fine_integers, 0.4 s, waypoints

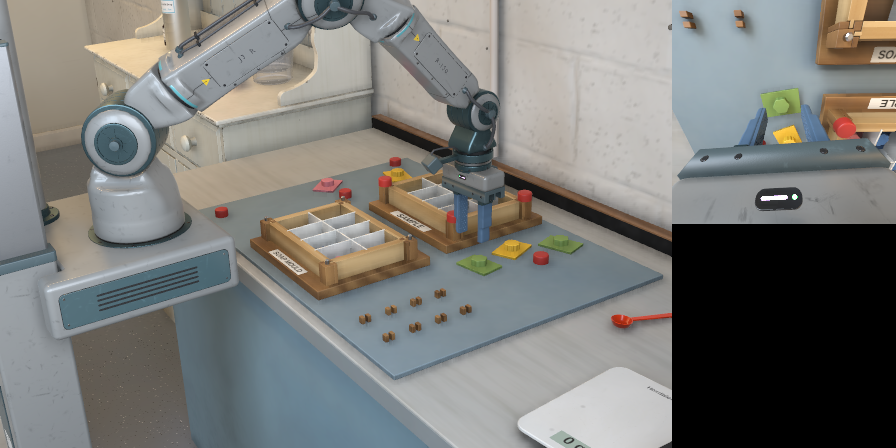R 601 -178 81, 0 0 -100, -6 100 0, 46. Base. Camera -344 -1343 742, 46 80 -39, 85 -52 -5
60132,-17798,8094,944,-31399,-17,4607,0,0,0

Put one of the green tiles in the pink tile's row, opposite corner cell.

61202,-18368,6180,2235,-31407,11,4607,2,0,2
